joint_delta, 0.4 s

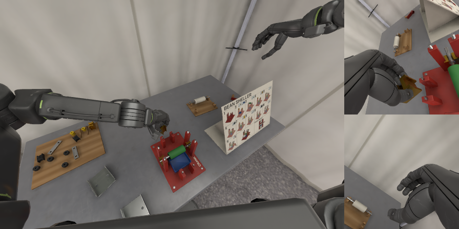R joints 82 74 -48 99 88 -70 6, 541 -361 1230, 28 10 -96, 90 32 29, 35, tips 12 15 105, 18 63 105, 3 63 105, -11 64 102, -23 65 92. L joints 96 36 -106 129 50 -56 65, 418 7 980, 2 -1 -100, -74 68 -2, 18, tips 13 -24 104, 18 -57 105, 4 -52 104, -11 -57 102, -23 -52 92. Torso joints 742. Base. Camera 131 -8 1408, 64 -6 -77, -9 -100 0

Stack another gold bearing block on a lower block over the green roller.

R501500501500501499500500t500500500r500500500l500500500 L500300510363589601354484t501476491i499517494m500502500r500504499l500502500 B500500500
